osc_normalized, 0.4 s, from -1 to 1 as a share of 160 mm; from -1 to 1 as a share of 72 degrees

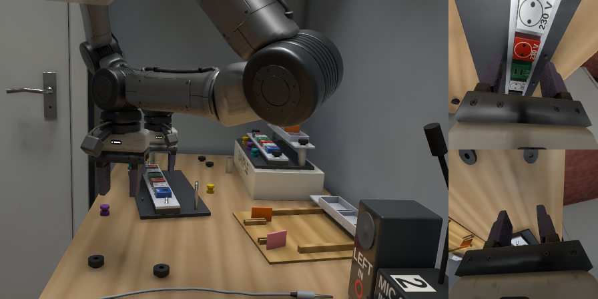R 77 -111 125, 0 0 -100, -94 35 0, 42. L 210 211 69, 0 0 -100, -100 7 0, 61. Camera -14 -864 362, 35 91 -21, 94 -34 6

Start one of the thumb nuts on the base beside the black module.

[0.000, 0.000, 0.000, 0.000, 0.000, 0.000, 0.11, -0.004, -0.002, 0.080, 0.000, 0.000, 0.000, -0.31]
